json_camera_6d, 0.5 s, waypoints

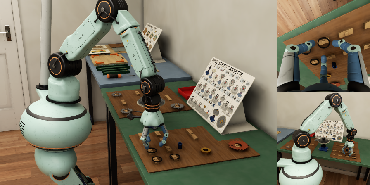R 55 208 1422, 1 94 34, 61 -28 75, 53, tips 0 -34 147, 30 17 147, -30 17 147. Base. Camera 718, -1 -94 -33
{"arm": {"position": [0.055, 0.208, 1.422], "rotation": [-0.796, -0.202, 0.571, 0.606, -0.279, 0.745], "gripper": 0.053, "thumb": [0.000, -0.034, 0.147], "index": [0.030, 0.017, 0.147], "middle": [-0.030, 0.017, 0.147]}, "base": [0.000, 0.000, 0.000]}

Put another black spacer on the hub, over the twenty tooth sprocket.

{"arm": {"position": [0.054, 0.236, 1.432], "rotation": [-0.732, -0.227, 0.642, 0.681, -0.252, 0.687], "gripper": 0.053, "thumb": [0.000, -0.034, 0.147], "index": [0.030, 0.018, 0.147], "middle": [-0.030, 0.017, 0.147]}, "base": [0.000, 0.000, 0.000]}
